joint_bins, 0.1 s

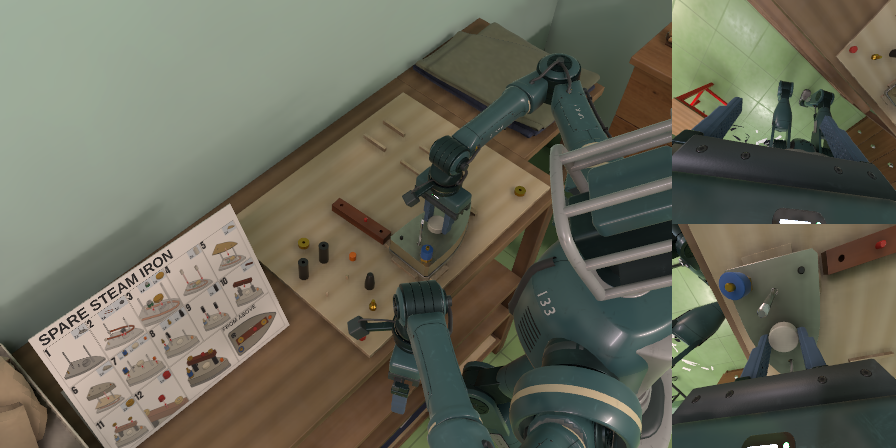R joints 89 71 -96 131 -94 86 -3, 337 -267 86, 0 -1 -100, 89 -45 0, 38. L joints -26 132 54 130 -50 80 -115, 300 187 266, 0 0 -100, 0 -100 0, 110. Torso joints 348. Base. Camera 245 739 1361, 18 -58 -79, -95 -31 0

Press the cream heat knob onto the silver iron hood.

127 128 127 128 126 127 128 64 128 128 128 128 128 128 128 255 128 128 128 128
